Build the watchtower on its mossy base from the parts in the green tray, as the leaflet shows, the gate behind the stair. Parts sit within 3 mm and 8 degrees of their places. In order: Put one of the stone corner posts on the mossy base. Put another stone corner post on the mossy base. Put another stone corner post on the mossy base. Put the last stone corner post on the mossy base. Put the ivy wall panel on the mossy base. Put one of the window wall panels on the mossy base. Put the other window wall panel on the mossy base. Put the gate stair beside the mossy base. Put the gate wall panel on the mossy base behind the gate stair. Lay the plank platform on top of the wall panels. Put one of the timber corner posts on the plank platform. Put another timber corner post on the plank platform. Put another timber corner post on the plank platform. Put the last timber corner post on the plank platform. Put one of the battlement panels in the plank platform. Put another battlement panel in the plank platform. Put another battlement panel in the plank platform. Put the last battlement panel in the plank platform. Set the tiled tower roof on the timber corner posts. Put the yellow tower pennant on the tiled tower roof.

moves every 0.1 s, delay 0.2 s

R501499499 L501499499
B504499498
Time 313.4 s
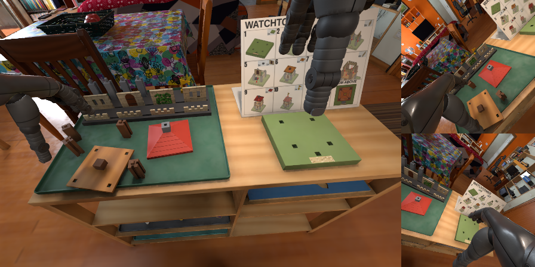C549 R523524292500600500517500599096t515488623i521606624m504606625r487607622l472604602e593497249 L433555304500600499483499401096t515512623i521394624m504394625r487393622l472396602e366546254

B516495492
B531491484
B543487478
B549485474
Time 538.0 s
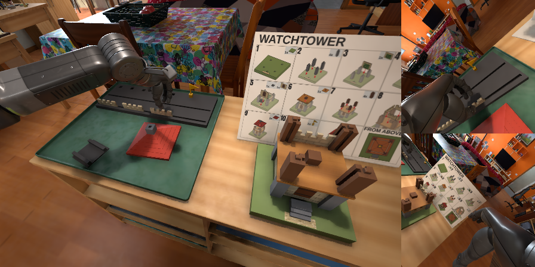C548 R616530275500600500495500600096t515488623i521606624m504606625r487607622l472604602e632539202 L460588365493600502469500405021t515471624i523435625m507436625r490460566l479461559e395540290

hold
hold
hold
hold
hold
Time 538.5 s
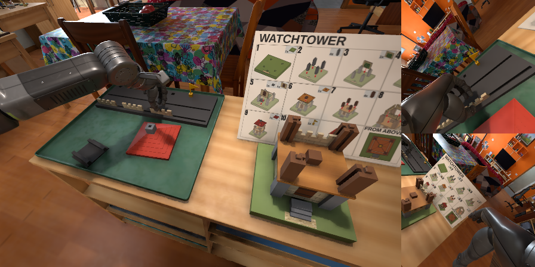C549 R616529275500600500495500600096t515488623i521606624m504606625r487607622l472604602e632539202 L457591366493600502470500405021t515471624i523435625m507436625r490460566l479461559e393542289

hold
hold
hold
L500498499
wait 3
L500507499500500499500
L500514499
L499518499
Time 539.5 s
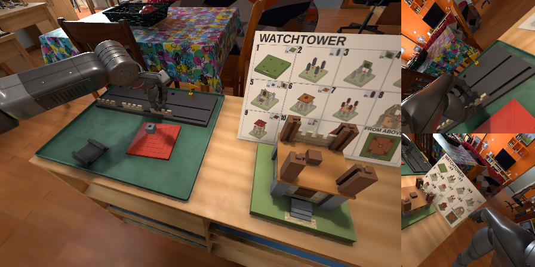C549 R616529275500600500495500600096t515488623i521606624m504606625r487607622l472604602e632539202 L457591366493600502470500405021t515471624i523435625m507436625r490460566l479461559e394542289

L499514499
L499508499
hold
hold
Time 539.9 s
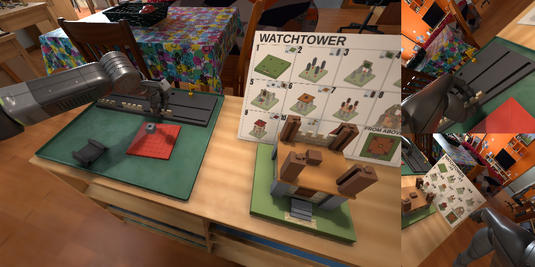C549 R616529275500600500495500600096t515488623i521606624m504606625r487607622l472604602e632539202 L457597366493600502470500405021t515471624i523435625m507436625r490460566l479461559e393545289

Lt500497500i501502500m500502500
Lt500495500i500504500m500504500
Li500505500m500504500
Lt500496500i500505500m500504500
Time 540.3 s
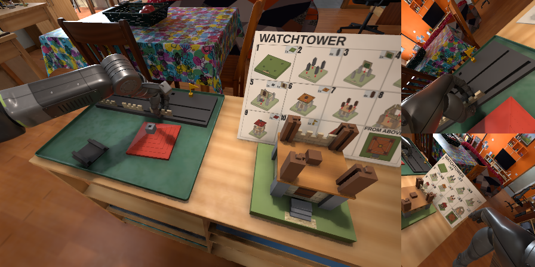C549 R616529275500600500495500600096t515488623i521606624m504606625r487607622l472604602e632539202 L457598366494600502470500405019t515470624i524436625m507436625r490460566l479461559e393545289

Lt500496500i500505500m500504500
Lt500496500i500505500m500504500
Lt500496500i500505500m500505500
Lt500496500i500505500m500505500
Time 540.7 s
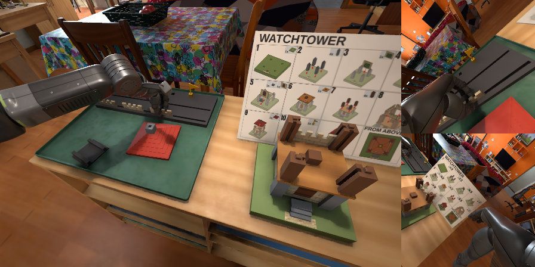C549 R616529275500600500495500600096t515488623i521606624m504606625r487607622l472604602e632539202 L457598366494600502470500405008t515465624i524442626m507442625r490460566l479461559e393545289

Lt500499500i500506500m500505500
Lt500496499i499503499m500501499r500500499
Lt501488496i498505497m499504497r500500497l500499498
Lt502481493i498507496m499506496l501500497
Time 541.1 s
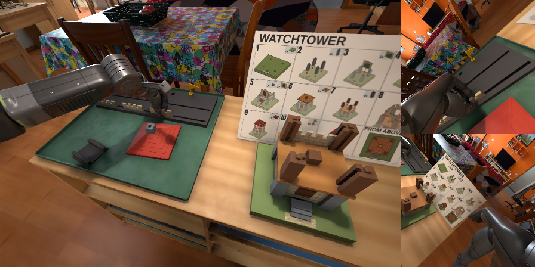C549 R616529275500600500495500600096t515488623i521606624m504606625r487607622l472604602e632539202 L457598366494600502470500405003t515464625i524446626m507446626r490460566l479461559e393545289

L499499499t502481492i498508496m499507496r500500497l501499497
L499494499i498510496m499508496r500500497l501499498
L499488499t502483493r500500497l501499498
L500485500r500500497l500500498
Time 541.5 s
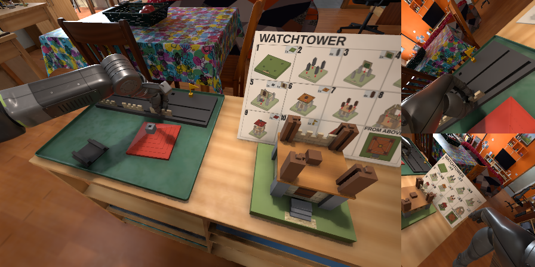C549 R616529275500600500495500600096t515488623i521606624m504606625r487607622l472604602e632539202 L457598366493600502470500405001t515461624i524445625m506445625r490460563l479461556e393545289

L500486499r500500497l500500498
L500490499
L499495500m500509496r500499497l500499498
hold
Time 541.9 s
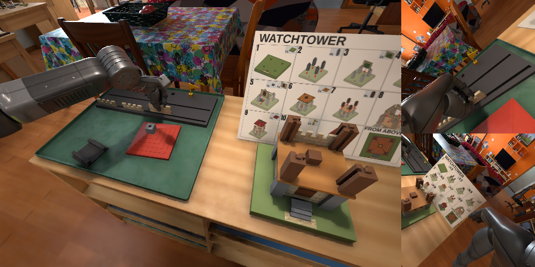C549 R616529275500600500495500600096t515488623i521606624m504606625r487607622l472604602e632539202 L457593366493600502470500405001t515461624i524446625m506445625r490460560l479460554e393544289

hold
Lr500499498l500499499
L506496495500503500500
L517490487500508499500e503493501
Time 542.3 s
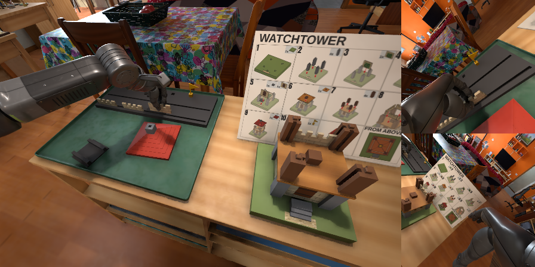C549 R616529275500600500495500600096t515488623i521606624m504606625r487607622l472604602e632539202 L457592366494600502470500405001t515461624i524446625m506445625r490459557l479459552e393544289

L529484479499513499500r499499499l500500499
L538479473499516499500
L543478469499518499500
L545477468499519499500
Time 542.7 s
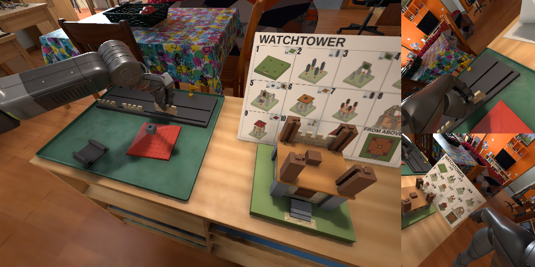C548 R616530275500600500495500600096t515488623i521606624m504606625r487607622l472604602e632539202 L466589361495600502458500409001t515461624i524446625m506445625r490458556l478458551e394542290

L544477469499519499500e516488508
L544477469500519499500
L544477469500519498500
L545476469500519498500
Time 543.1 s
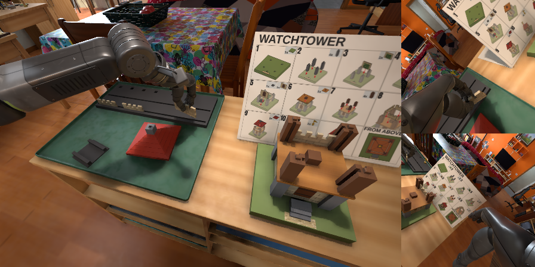C548 R616530275500600500495500600096t515488623i521606624m504606625r487607622l472604602e632539202 L484579348496600503436500423001t515461624i524446625m506445625r490457556l478458551e399538292

L544477469500519499500
L543478469500519499500e528490510
L544477468500519499500e530488509
L544476469500519499500e533490509
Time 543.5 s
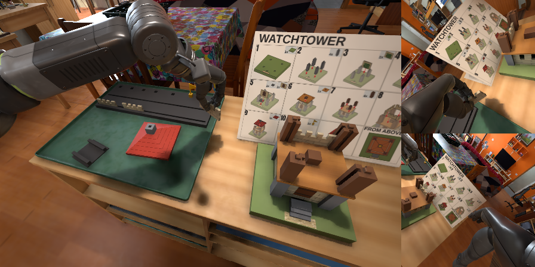C548 R616530275500600500495500600096t515488623i521606624m504606625r487607622l472604602e632539202 L503570336498600504417501444001t515461624i524446625m506445625r490457556l478458551e408534296

L544476469500519499500e535491508
L544477469500519499500e537492507
L543477469500519499500e538492505
L544477469500519499500
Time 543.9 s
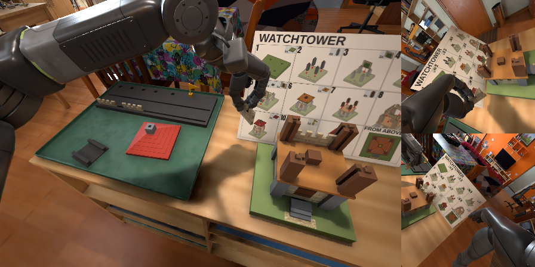C549 R616529275500600500495500600096t515488623i521606624m504606625r487607622l472604602e632539202 L521561323500600504405502468001t515461624i524446625m506445625r490457556l478458551e421530299

L544477469501519498500
L544478468501519499500
L543478469501519499500
L545479468501519499500e551492492
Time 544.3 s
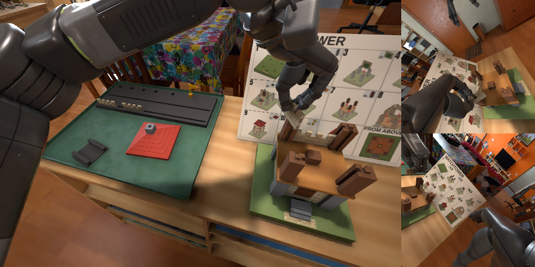C548 R615530275500600500495500600096t515488623i521606624m504606625r487607622l472604602e631539202 L540552311503600504400503495001t515461624i524446625m506445625r490457556l478458551e437526301

L542491470501518499500e546494490
L538507473501517499500e537497490
L527520480501512499500e523499493
L513526490501506499500e509498497
